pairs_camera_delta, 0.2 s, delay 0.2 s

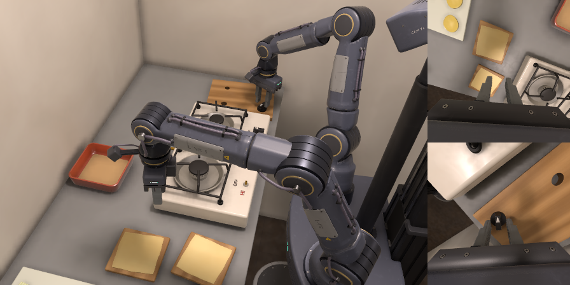R 179 -151 1565, -3 73 68, -74 -47 48, 30. L -132 123 1021, -4 73 69, -3 -69 73, 26. Base. Camera 1008, 3 -73 -68

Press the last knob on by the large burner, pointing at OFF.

R: position x=+0 y=+8 z=+8 | L: position x=+0 y=+0 z=+0 | base forward=+0 left=+0 turn_left=+0.0
